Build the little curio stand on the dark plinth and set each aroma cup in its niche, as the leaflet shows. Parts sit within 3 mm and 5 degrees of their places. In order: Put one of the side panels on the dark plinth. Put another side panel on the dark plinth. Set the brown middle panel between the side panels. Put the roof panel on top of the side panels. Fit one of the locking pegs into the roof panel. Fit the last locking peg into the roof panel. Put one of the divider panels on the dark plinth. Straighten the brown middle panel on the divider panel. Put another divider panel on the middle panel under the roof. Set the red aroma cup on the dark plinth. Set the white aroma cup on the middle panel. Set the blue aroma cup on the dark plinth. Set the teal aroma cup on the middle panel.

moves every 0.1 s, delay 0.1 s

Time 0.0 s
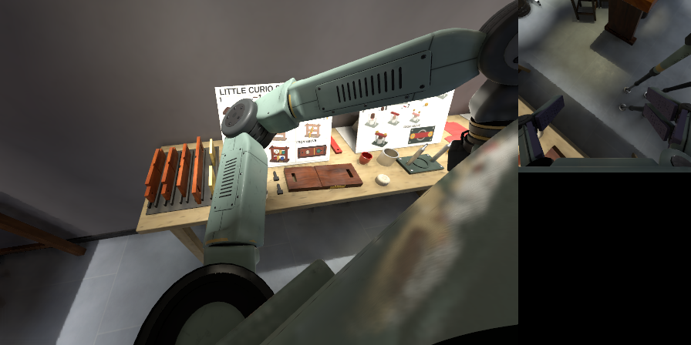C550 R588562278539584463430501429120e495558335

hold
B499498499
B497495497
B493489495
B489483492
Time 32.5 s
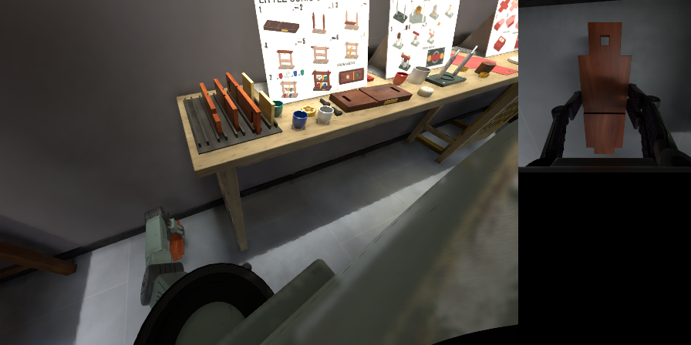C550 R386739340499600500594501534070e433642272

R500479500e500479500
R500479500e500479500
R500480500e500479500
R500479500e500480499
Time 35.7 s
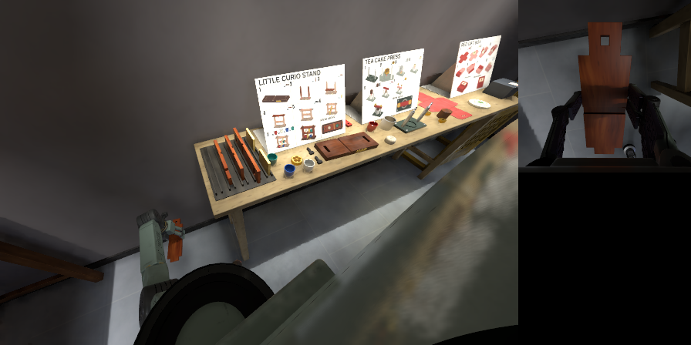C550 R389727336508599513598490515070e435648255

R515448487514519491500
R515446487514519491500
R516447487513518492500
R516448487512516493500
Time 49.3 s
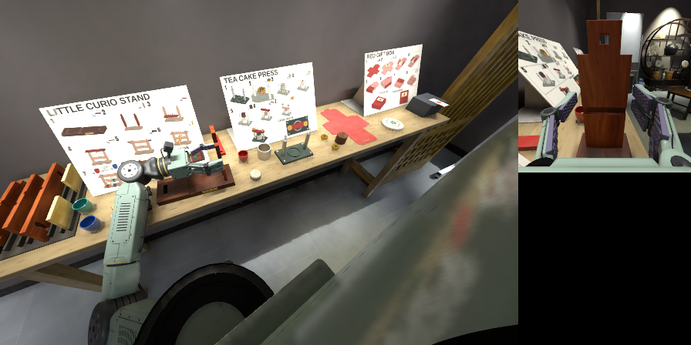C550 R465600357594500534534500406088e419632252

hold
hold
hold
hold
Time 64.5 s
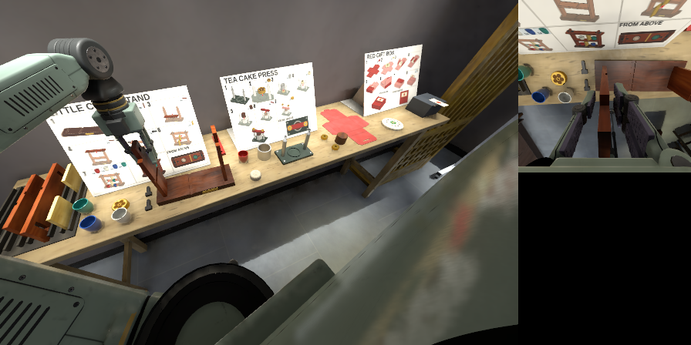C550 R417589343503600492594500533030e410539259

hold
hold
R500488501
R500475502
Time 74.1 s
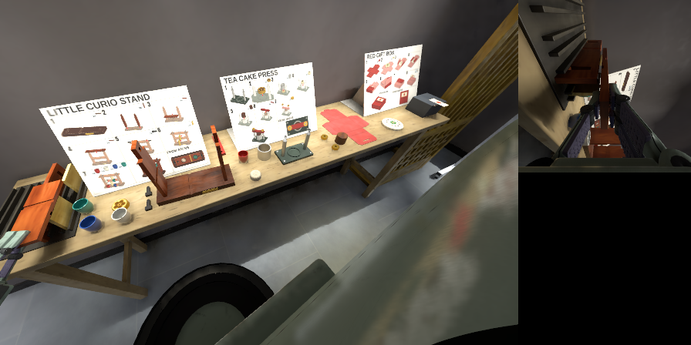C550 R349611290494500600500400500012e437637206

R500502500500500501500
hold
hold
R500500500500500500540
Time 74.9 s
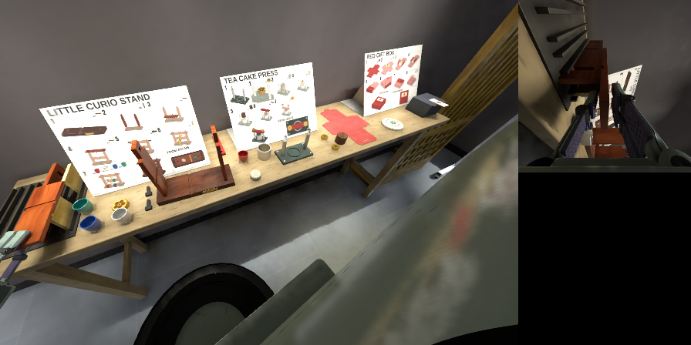C550 R349612290494500600500400500031e437637206

R500500500500500500540
R500500500500500500540
R500500500500500500539
hold
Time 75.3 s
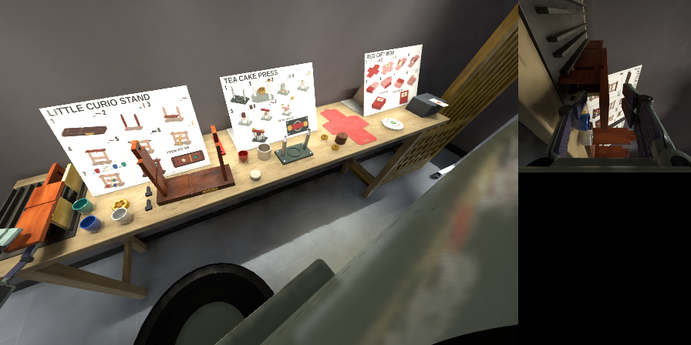C550 R349612290494500600500400500067e437637206

hold
hold
hold
hold
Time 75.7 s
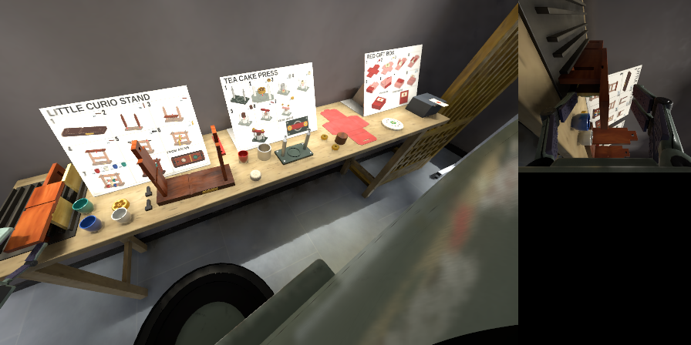C550 R349612290494500600500400500088e437637206

hold
R501500488
R502499477500500498500
R506493473499501490500
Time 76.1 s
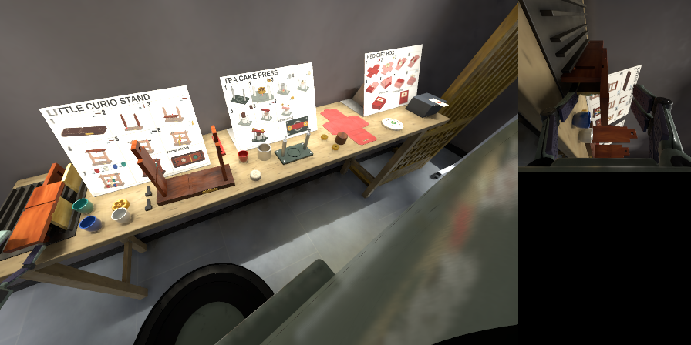C550 R350612285494500600499400500088e438637204

R510486477498502482500
R513481487497502477500
R514479495496502473500
R514478500495502472500
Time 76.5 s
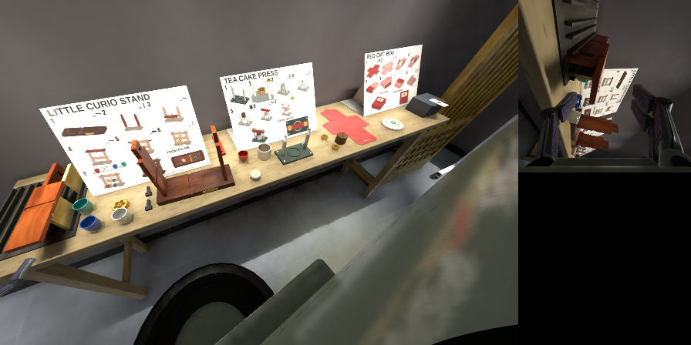C550 R355604279498506600467406505088e439631196

R514478500495501472500
R514478500495500472500
R513478499495500473500
R512479500494499473500
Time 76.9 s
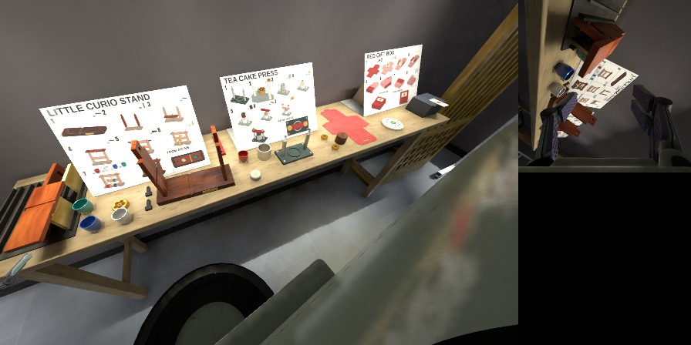C550 R361595279502514599432428512088e437622189

R511481502492499473500
R509484504490498474500
R507485506488496474500
R504489508486495477500
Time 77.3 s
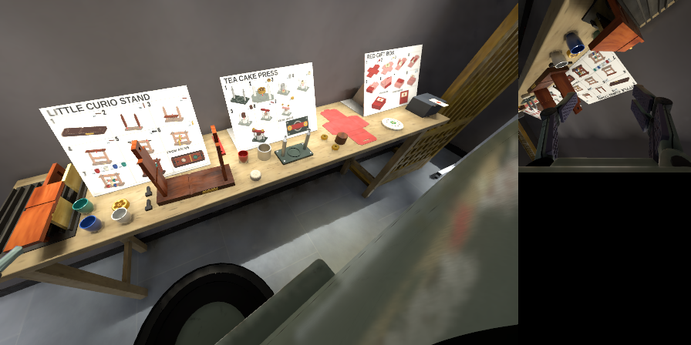C550 R365587280506527596409463516088e434607183

R501491510484495479500
R497494512481493481500
R494497514479492483500
R491501517478491485500
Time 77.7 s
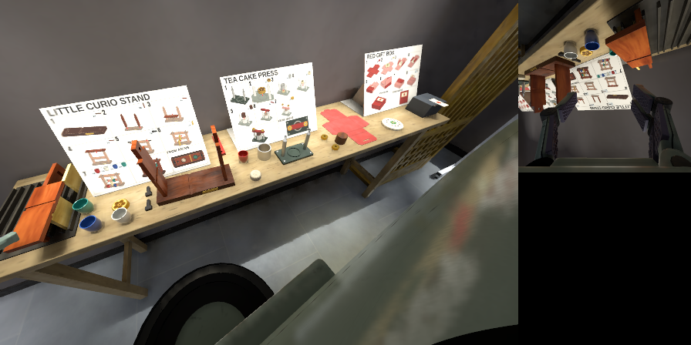C550 R364584286509551586401496512088e427585183

R489504517477490488500
R486506519475490491500
R484509520475490493500
R483511521475490495500
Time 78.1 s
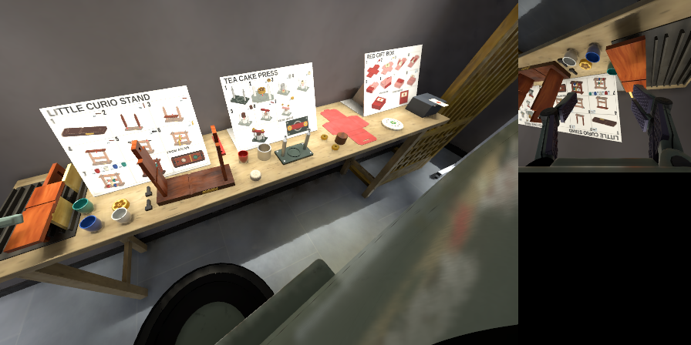C550 R358587294507577564401513496088e418562195

R482512521473490497500
R481511521473490498500
R481511521474489499500
R482511521475489500500
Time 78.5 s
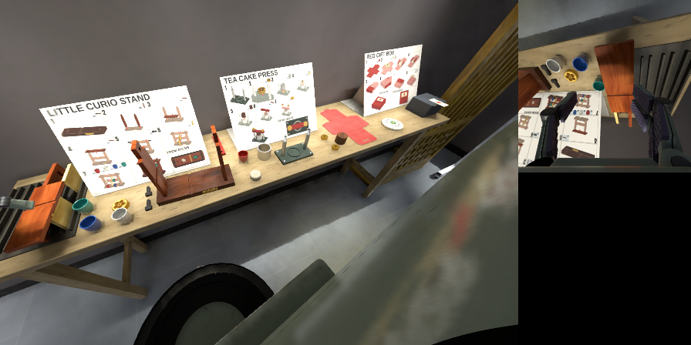C550 R350592303504595530404512475088e410546220

R483511520476490501500
R487513516480492502500
R491516510487494502500
R495515505493497502500
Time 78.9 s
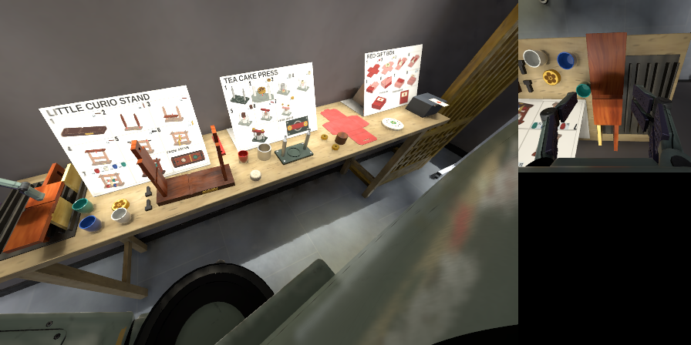C550 R344597310501600502408502461088e407544244

R498512502
hold
R500502500500500500500
hold
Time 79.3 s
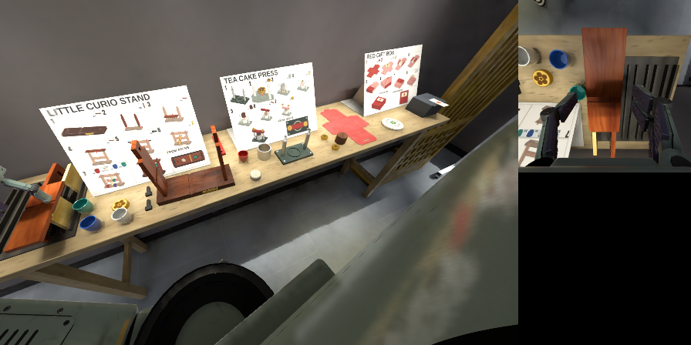C550 R344600310500600500408500461088e406545245

hold
hold
R501509500
R501518500
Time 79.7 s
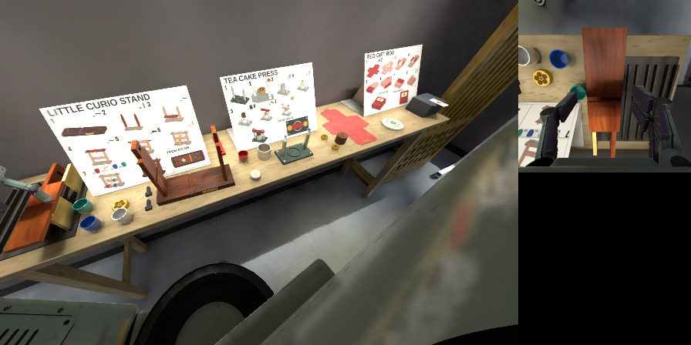C550 R344602310500600500408500461088e406546245

R500521500
R500518500
R500513500
R500509500
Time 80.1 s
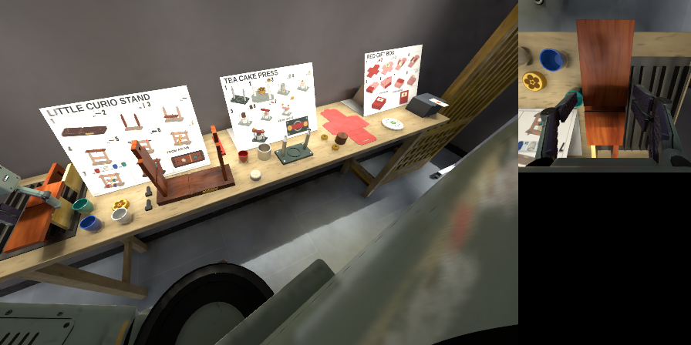C550 R344610310500600500408500461088e405549244

R500505499
hold
hold
hold
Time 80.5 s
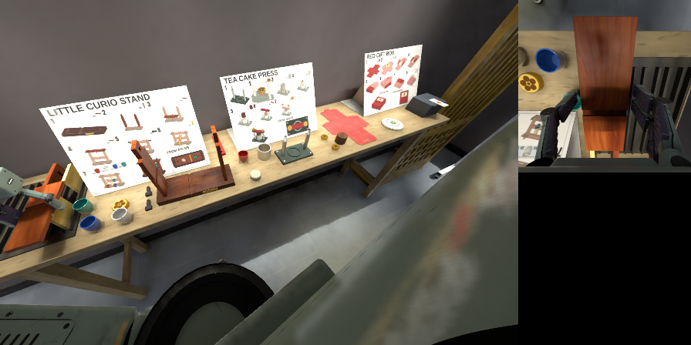C550 R344611310500600500408500461088e405549243

hold
R500500500500500500460
R500500500500500500460
R500500500500500500460
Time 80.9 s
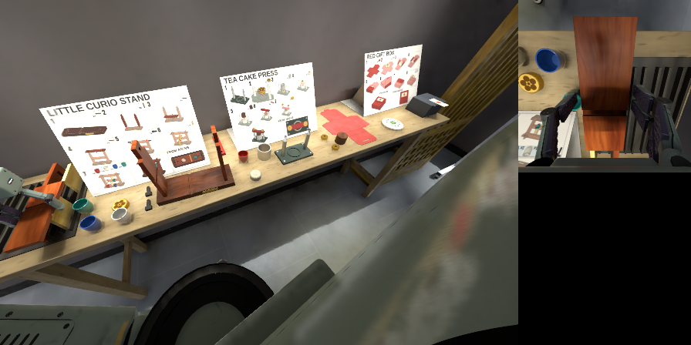C550 R344611310500600500408500461084e405549243

R500500500500500500460
R500500500500500500460
R500500500500500500460
R500500500500500500490
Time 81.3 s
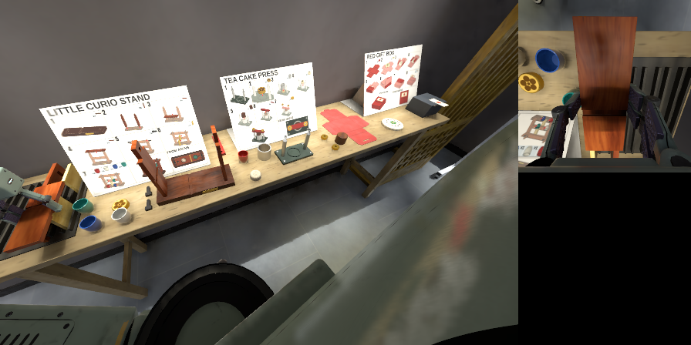C550 R344611310500600500408500461070e405549243

R500500500500500500490
R500500500500500500490
hold
hold
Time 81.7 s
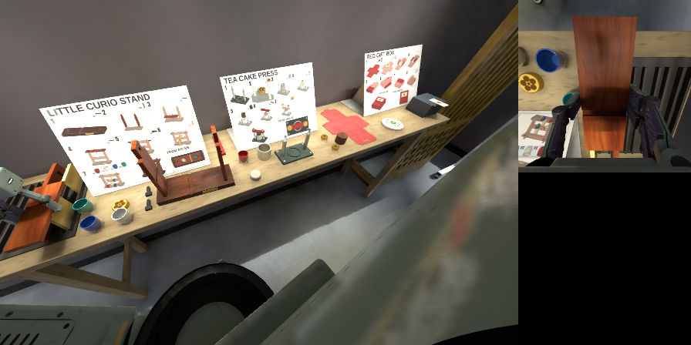C550 R344611310500600500408500461069e405549243

hold
hold
R500488500
R503476499500501500500
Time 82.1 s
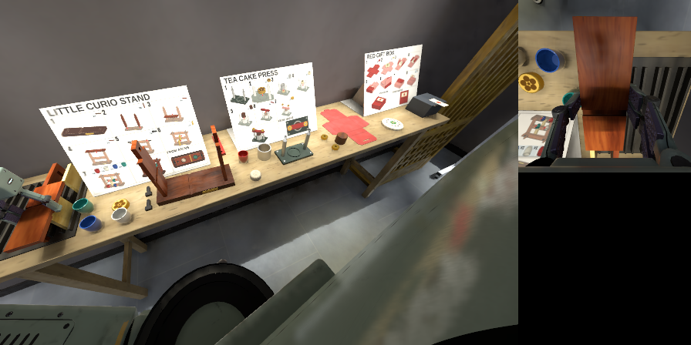C550 R344609310500600500408500461069e405548243

R516474496498509499500
R530480492496518497500
R539489490495524495500
R544496488495527494500
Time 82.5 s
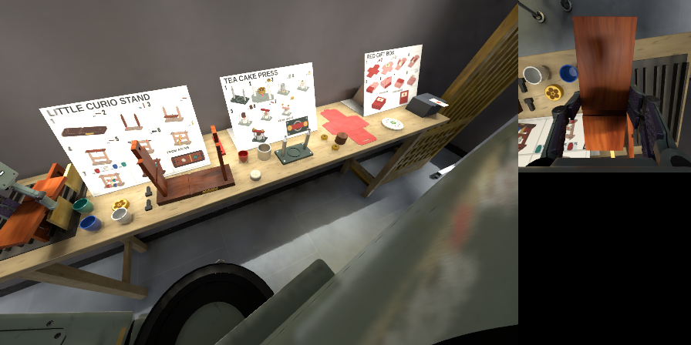C550 R355601307503600495401502483069e408542238

R546499488495527493500e505496480
R547499488495527492500
R548499488496528491500
R548499488496528491500
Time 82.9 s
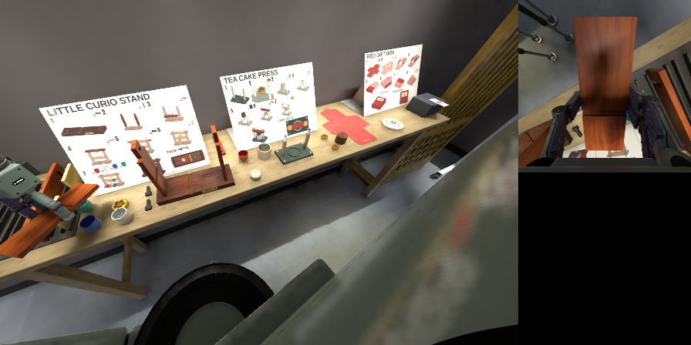C550 R375600302508599486403512523069e411539229

R550500490497528491500
R553500494498528491500
R555500499500527492500
R555501505502524493500
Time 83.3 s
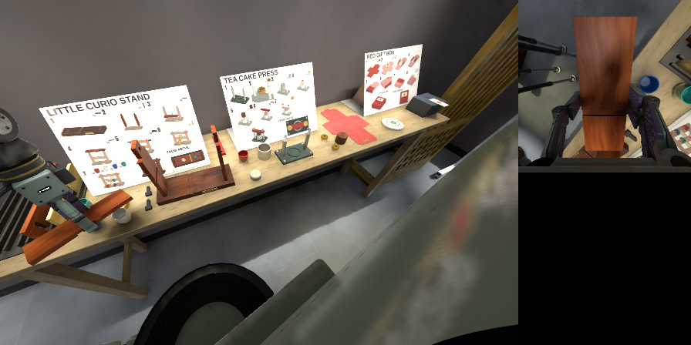C550 R397600299512597479422522559069e412538224

R556502511504522495500
R554502516505519497500e495508503
R551502522507516499500e488520509
R550503526508514500500e487520516
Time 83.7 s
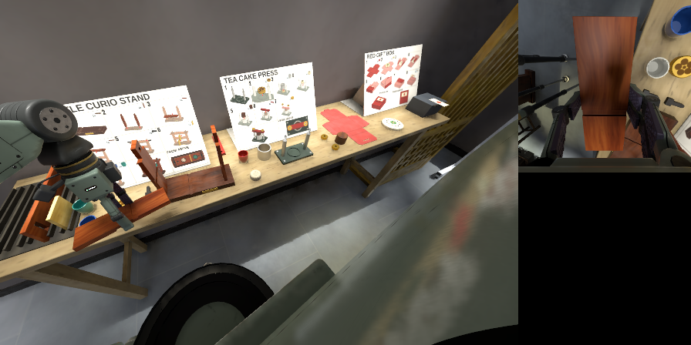C550 R421601306509598483444519581069e410542226

R548504528508512502500
R548503529509511503500
R545503529509510503500e496500529
R541503530508510503500e491513536
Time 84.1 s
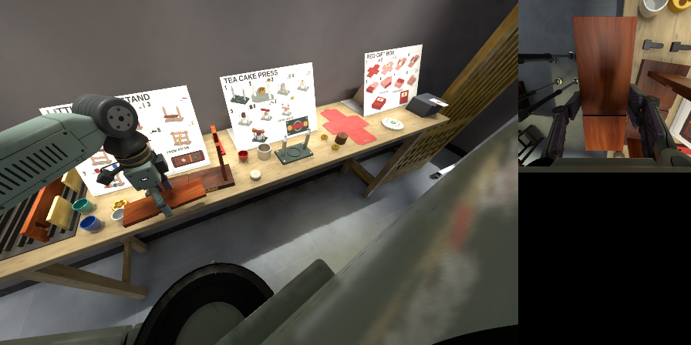C550 R441603318503600494458506591069e408543237

R529502530506507502500e493514538
R514502527503504501500
R503501520502502500500
R498500513
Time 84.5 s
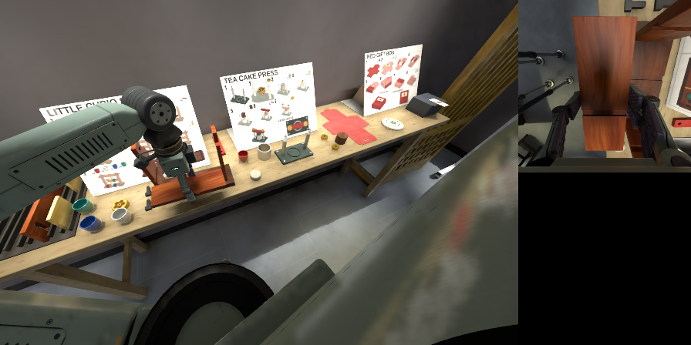C550 R449604329500600499466501594069e406546250

R498499506
hold
R500499500
hold
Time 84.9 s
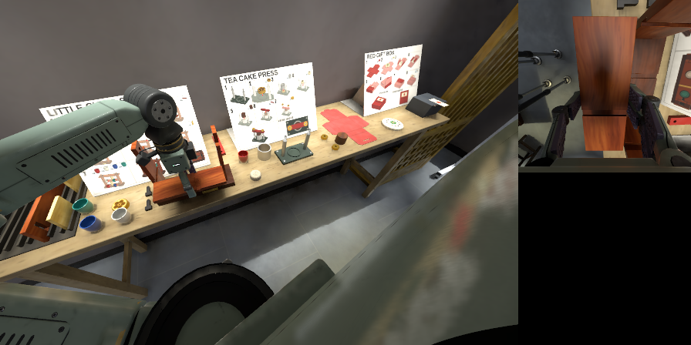C550 R449604331500600500466500594069e406546251

hold
R499500503
R498500505
R498500504
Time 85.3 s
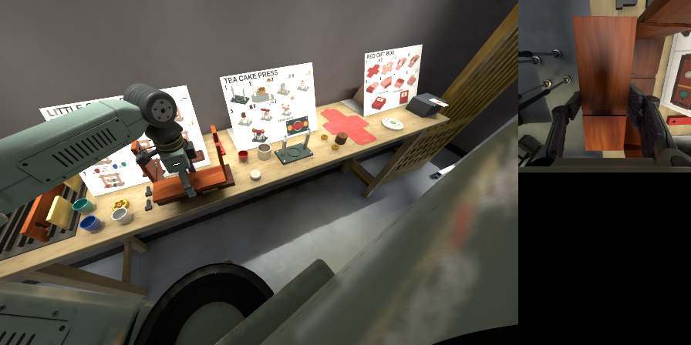C550 R448604332500600500466500594069e406546252

R499500502
R501500502
R502499503
R501499503
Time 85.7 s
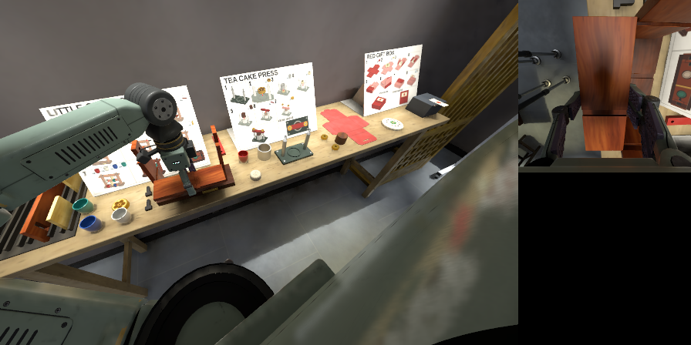C550 R448604333500600500466500594069e406546253

R499500503
R497500504500501500500
R497500504500502500500
R498500502
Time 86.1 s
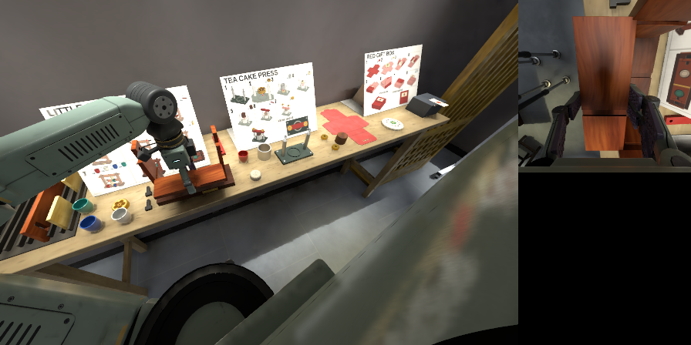C550 R447604334500600500467500594069e406546254

hold
R500499500
hold
hold
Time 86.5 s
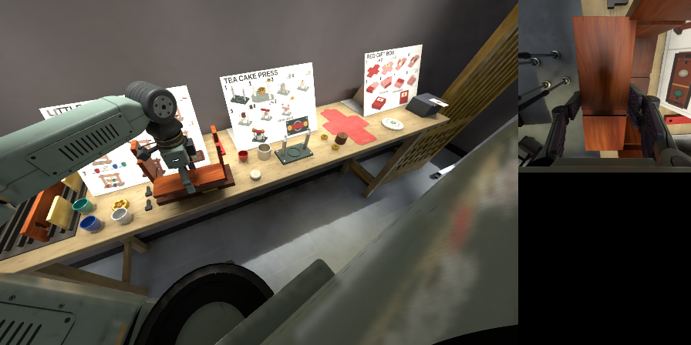C550 R447604335500600500467500594069e406546254

hold
R497500508
R495500516
R494499519
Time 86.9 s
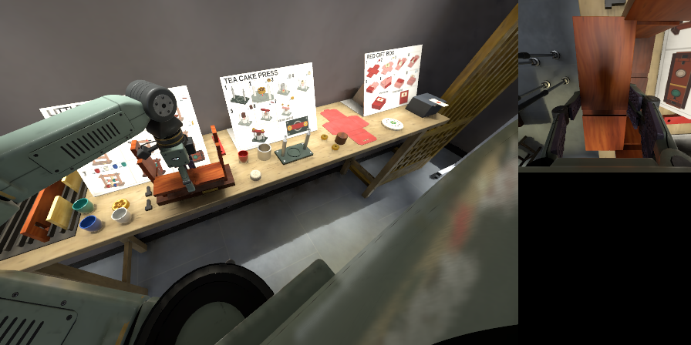C550 R446604338500600500467500594069e406547257

R493499519
R493500518
R494500518
R496499515
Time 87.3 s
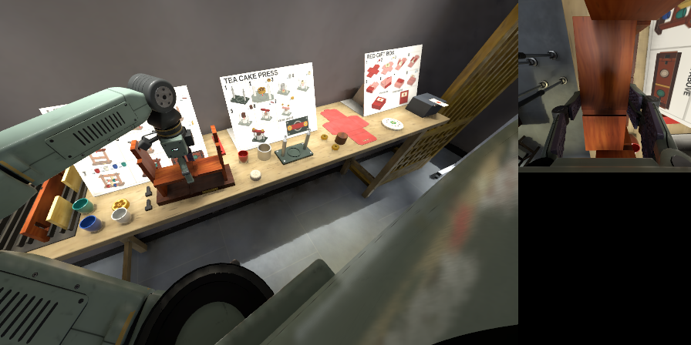C550 R443604346500600500467500594069e407547263

R497499510500501500500
R498499505
hold
hold
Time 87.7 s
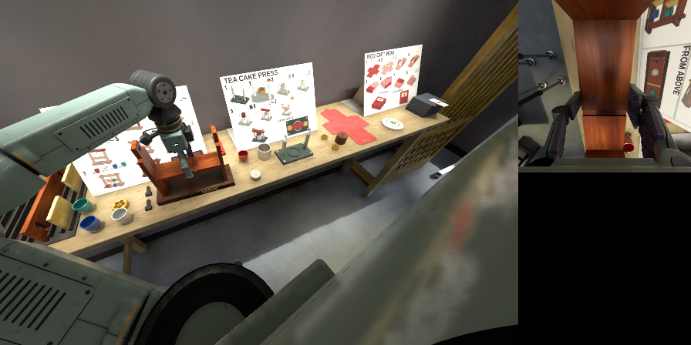C550 R442604349500600499468501595069e408547266

hold
hold
R500500500500500500519
hold
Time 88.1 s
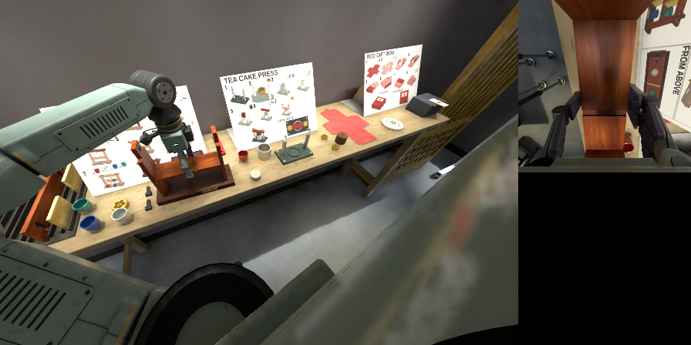C550 R442604349500600500468500595069e408547266

hold
hold
hold
hold
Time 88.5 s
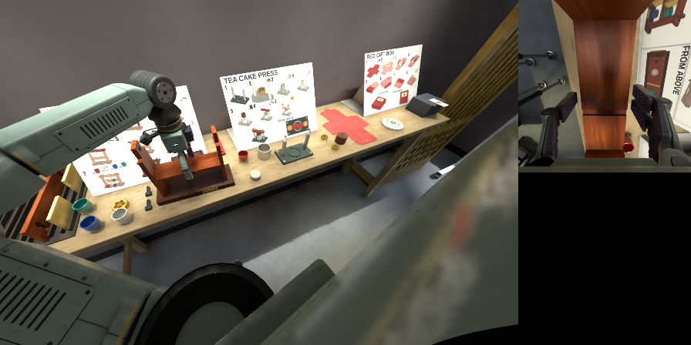C550 R442604349500600500468500595088e408547266

hold
hold
R501491498
R502483493
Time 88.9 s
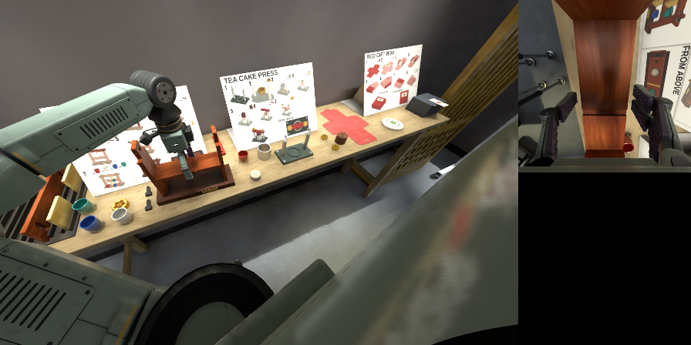C550 R443603349500600500468500595089e408546265

R506482480e499494484
R510488469500499500500
R513491463
R513492463
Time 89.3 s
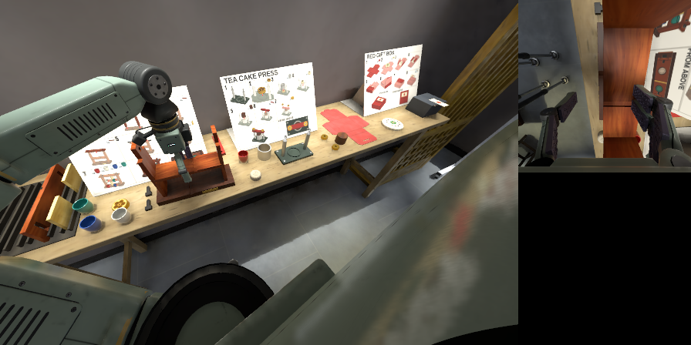C550 R446597337500600500467500594089e408543255

R511494470
R508496477
R506497485
R503498490
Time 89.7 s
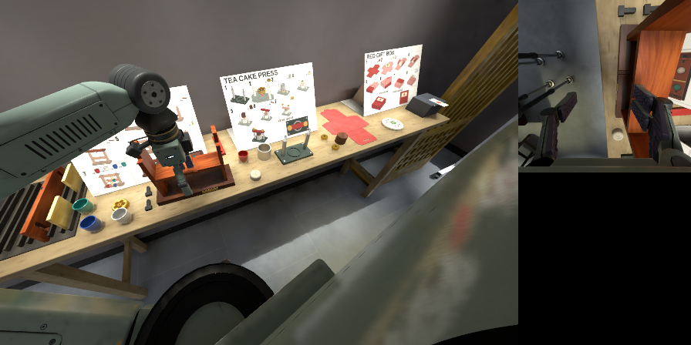C550 R450594327500600500467500594089e408542247

R502499495
hold
hold
hold
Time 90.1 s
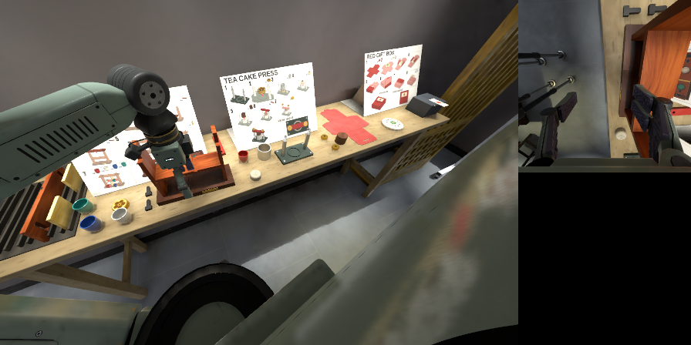C550 R451594325500600500467500594089e408542246

R490501494504505500460
R479503488509510501460e493523465
R469504481514515502460e493538447
R463506477517518503460
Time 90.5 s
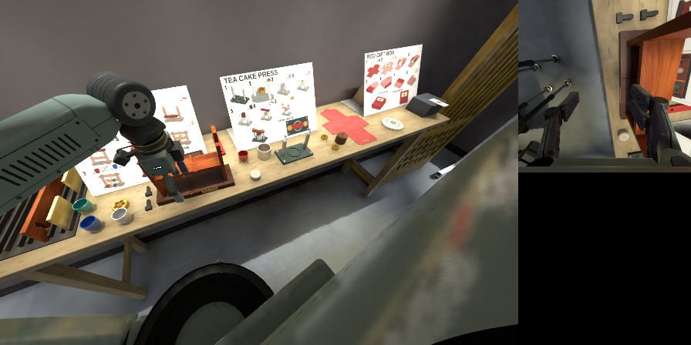C550 R443595320500599512481488597075e405551232

R460506475518519505460
R457506474519520507464
R458505475519519508500
R457506474518519509500
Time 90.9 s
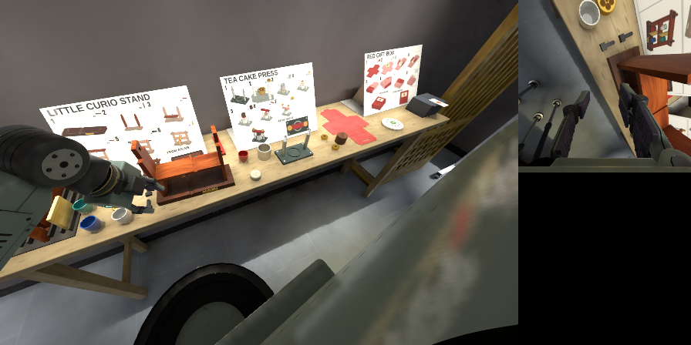C550 R424598309499591541511460591040e412577202

R458506475518518511500
R458506475518517513500
R458507477518516515500
R457509478517514517500
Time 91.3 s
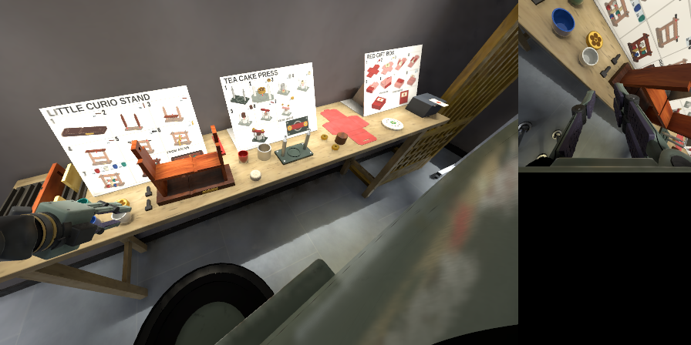C550 R406600299497576565542442570031e428605187

R456510480516512520500
R457511482516510521500
R457512484515508522500
R456513485514506524500
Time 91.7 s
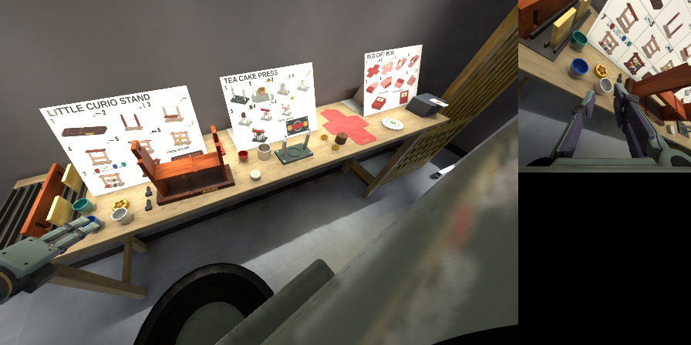C550 R386605290488555583569445547031e443626188

R458514488513504525500
R457516490512502527500
R459516492511499527500
R458516491510498527500
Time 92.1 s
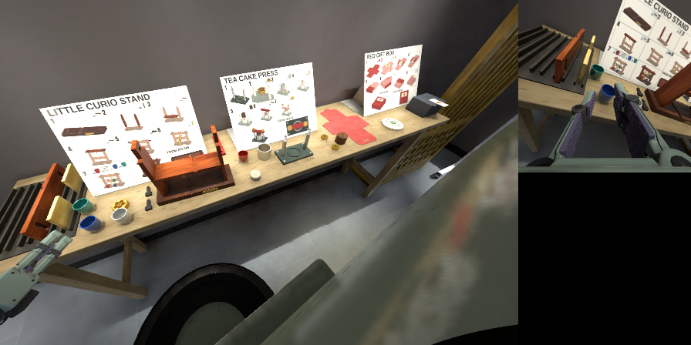C550 R368612286475532591588467535031e452642197

R459515492509496526500
R461514494508495525500
R467512499506496520500
R476508505504497513500
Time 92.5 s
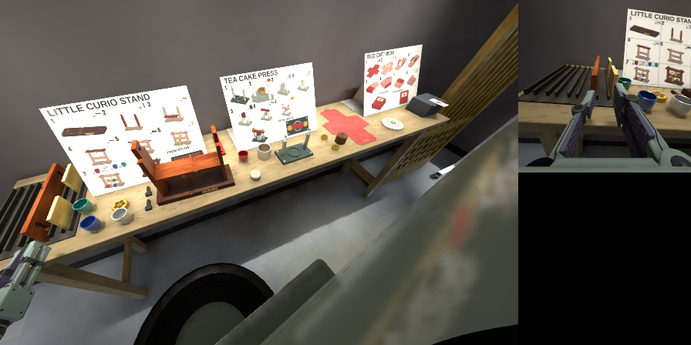C550 R351618283463509592592495538031e454649207

R486504509502498507500
R492501509
R497499506500499501500
hold
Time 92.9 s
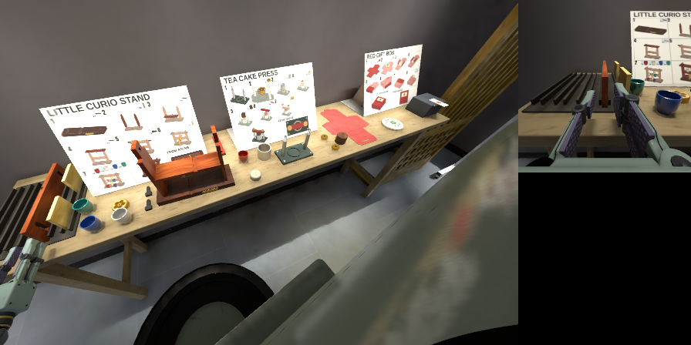C550 R347619286461505592592500539031e452650209

hold
hold
hold
R496501510
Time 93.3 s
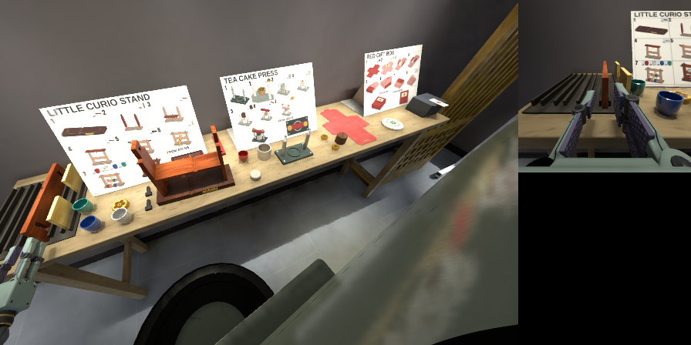C550 R347619286460505592592500540031e453650209

R493501519
R492502523
R492501520
R493501516
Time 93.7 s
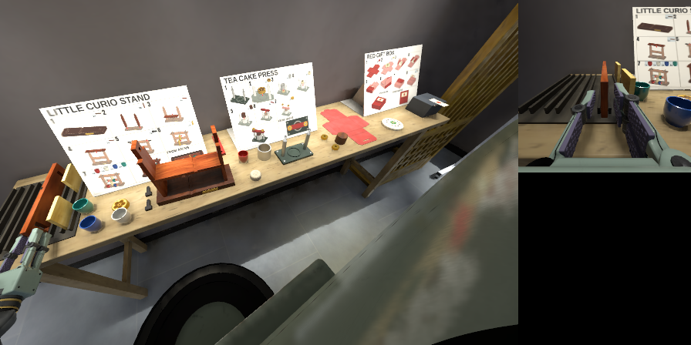C550 R344620295461505592592500539031e448649212

R495501510
R498500505
hold
hold
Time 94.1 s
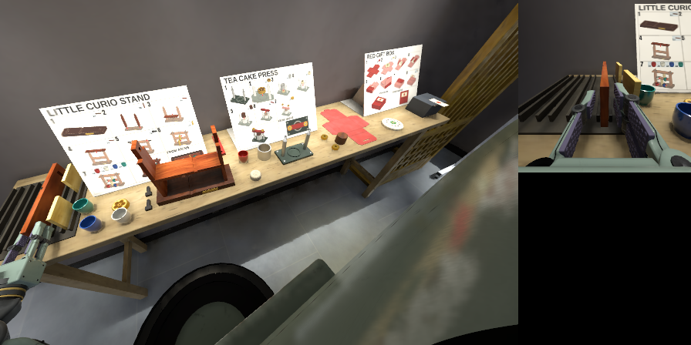C550 R343620298460505592592500540031e446648212

hold
hold
R500500500500500499470
hold
